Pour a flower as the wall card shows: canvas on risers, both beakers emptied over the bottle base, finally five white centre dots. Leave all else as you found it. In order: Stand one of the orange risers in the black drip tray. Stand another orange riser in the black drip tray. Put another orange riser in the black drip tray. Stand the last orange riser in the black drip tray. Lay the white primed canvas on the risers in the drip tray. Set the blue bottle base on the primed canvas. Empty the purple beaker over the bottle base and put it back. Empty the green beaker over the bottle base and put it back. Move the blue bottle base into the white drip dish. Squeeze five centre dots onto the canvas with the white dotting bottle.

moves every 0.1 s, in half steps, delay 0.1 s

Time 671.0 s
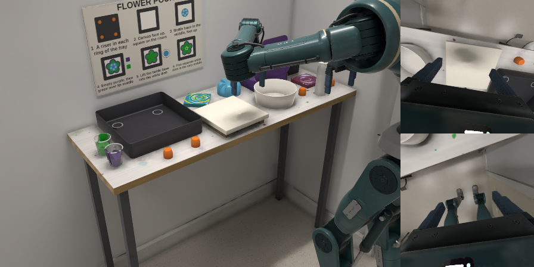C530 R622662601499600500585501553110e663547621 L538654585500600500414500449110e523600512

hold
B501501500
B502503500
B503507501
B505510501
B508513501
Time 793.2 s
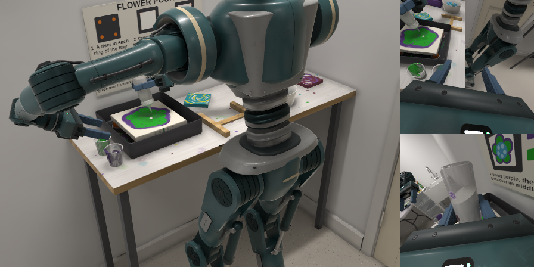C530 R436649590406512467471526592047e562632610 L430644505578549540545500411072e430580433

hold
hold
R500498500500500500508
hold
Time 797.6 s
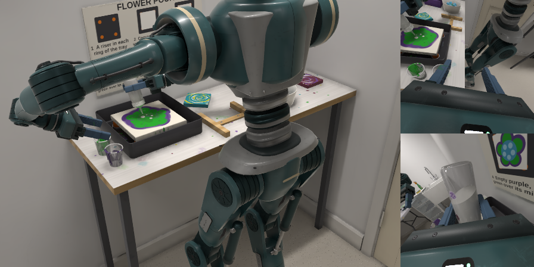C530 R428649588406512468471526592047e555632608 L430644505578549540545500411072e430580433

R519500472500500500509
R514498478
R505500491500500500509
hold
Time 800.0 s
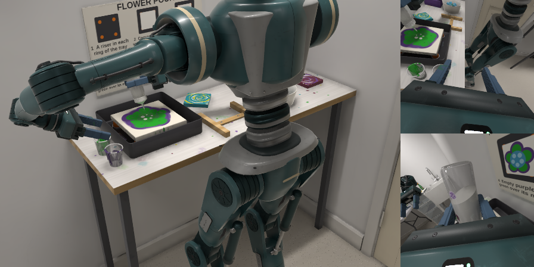C530 R431644585406512468472526592047e557626613 L430644505578549540545500411072e430580433

R501520527
R501520527
R502516523
R501510514
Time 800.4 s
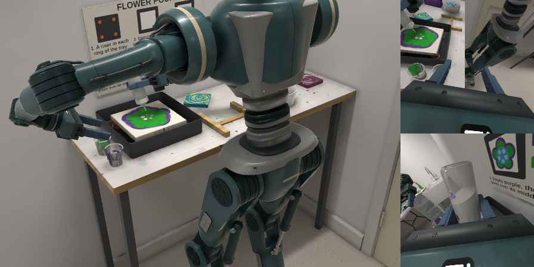C530 R431648591406512468471526592047e558631610 L430644505578549540545500411072e430580433

hold
hold
hold
R501498498500500500508
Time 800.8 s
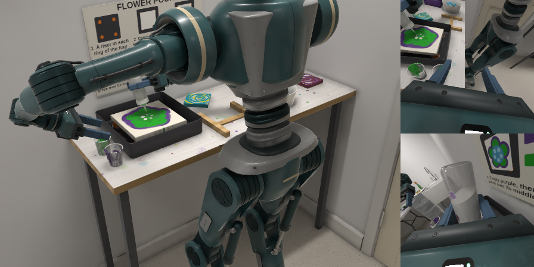C530 R431649592406512468472526592047e558632609 L430644505578549540545500411072e430580433

hold
R500500500
hold
hold
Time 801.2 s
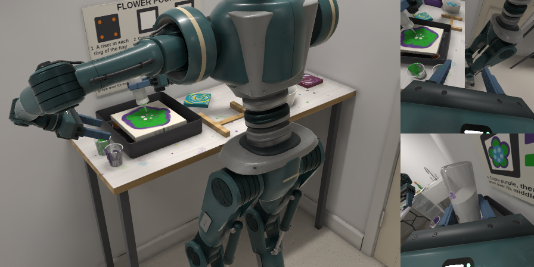C530 R431649592406512468472526592047e558631609 L430644505578549540545500411072e430580433

hold
hold
hold
R500500500500500500509
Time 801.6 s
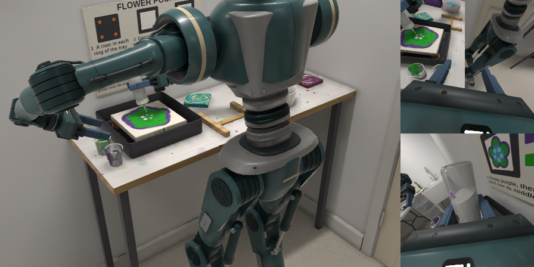C530 R431649592406512468472526592047e558632609 L430644505578549540545500411072e430580433

R500496500
R500486500
R500476500
R500472500500500500509
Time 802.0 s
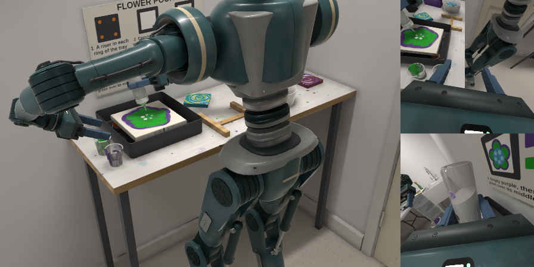C530 R431646592406512468472526592047e558630611 L430644505578549540545500411072e430580433

R500472500
R500482500
hold
hold
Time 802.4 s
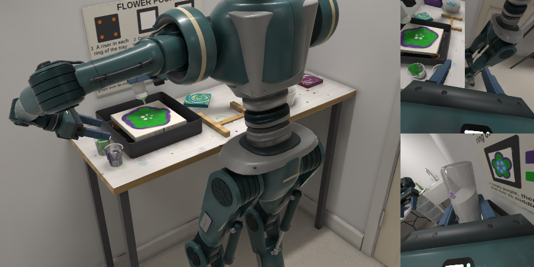C530 R431643592406512468472526592047e558627613 L430644505578549540545500411072e430580433

R525498508509502502500
R552498519520508507500
R585498533533514510500
R608498540543520511500
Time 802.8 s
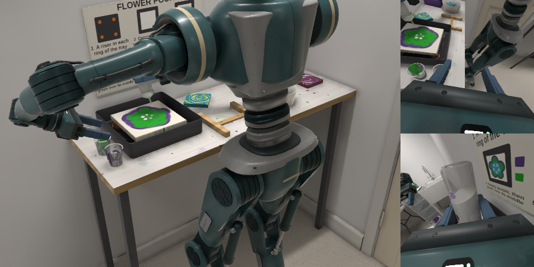C530 R439643595404512473475516596047e564626615 L430644505578549540545500411072e430580433

R621498546552522510500
R623500548556524509500e618460517
R621500549559526506500e610450510
R623498551561526503500e606450499
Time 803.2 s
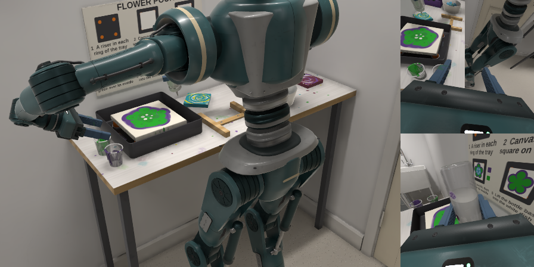C530 R464643605401512495492476597047e588620620 L430644505578549540545500411072e430580433

R624500549562526498500e604452489
R624502549561528494500e599454480
R624502552562528490500e593452472
R624502552561528487500e587450467
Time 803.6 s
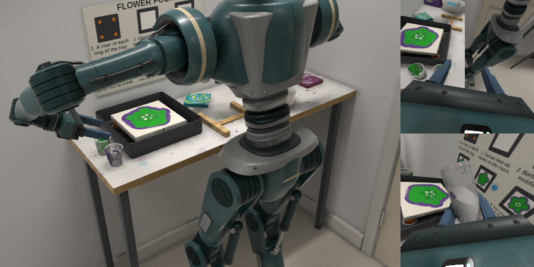C530 R495643617403511524510432572047e616607617 L430643505578549540545500411072e430580433

R626502550561528481500
R627502549559530477500
R628504550559530472500
R627504549556530469500
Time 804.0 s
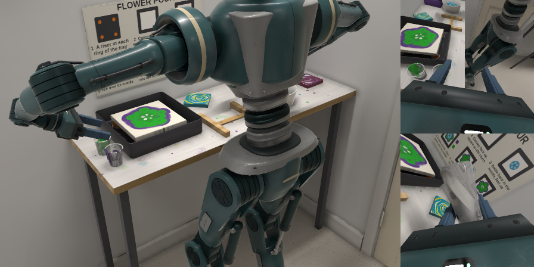C530 R522644627413511548507406534047e632595608 L430644505578549540545500411072e430580433

R627506549554530465500
R630506549554530462500
R633506548551530457500
R634508547548530454500
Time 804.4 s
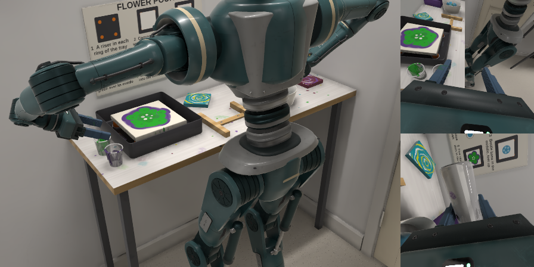C530 R546644636427510567487401500047e639587601 L430644505578549540545500411072e430580433

R632510546544532449500
R634512547541532446500
R635514545537532442500
R635516543534534439500
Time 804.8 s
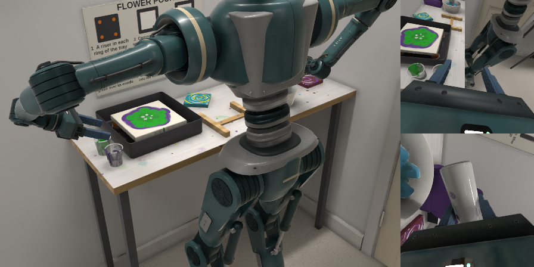C530 R579647647451510587443421477047e644577595 L430644505578549540545500411072e430580433

R632520540529534435500
R633526538526534430500e503504497
R632538537522536426500e499520504
R620548532516536427500
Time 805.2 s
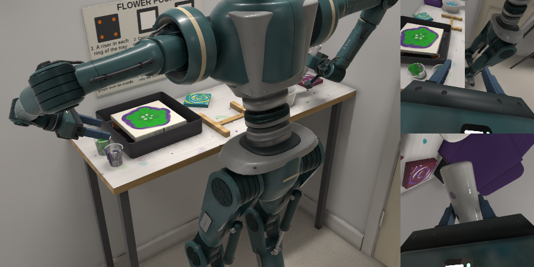C530 R603651654476509597411458481047e644576594 L430643505578549540545500411072e430579433

R588558523510532437500
R552562513504524453500
R522560505501514474500
R506554500
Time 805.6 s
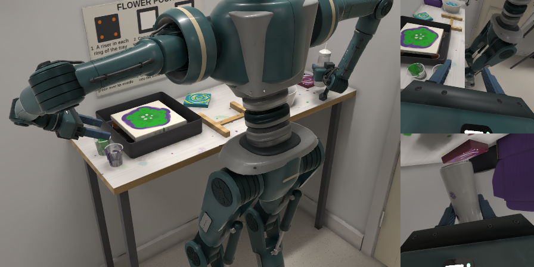C530 R620663658500508600400498500047e641585599 L430644505578549540545500411072e430579433

R500540500
R499528502
R500514500
R498506499498500499523
